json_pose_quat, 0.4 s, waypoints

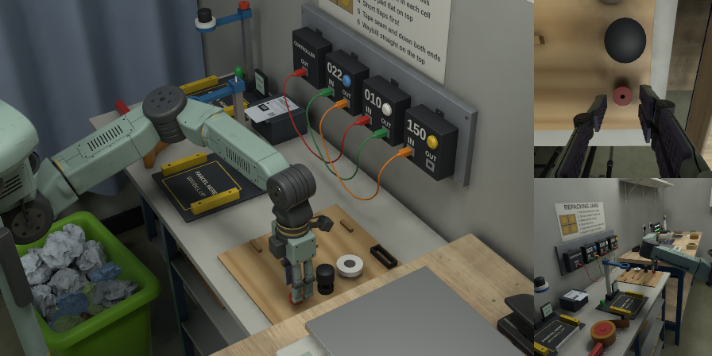R 505 -483 60, 0 0 -100, -36 -93 0, 40. Camera -363 -1208 1165, 60 54 -60, 64 -77 -6
{"arm": {"position": [0.505, -0.483, 0.060], "rotation": [0.001, -0.983, 0.184, 0.000], "gripper": 0.040}}

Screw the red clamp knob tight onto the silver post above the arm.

{"arm": {"position": [0.505, -0.483, 0.034], "rotation": [-0.004, -0.982, 0.189, -0.003]}}
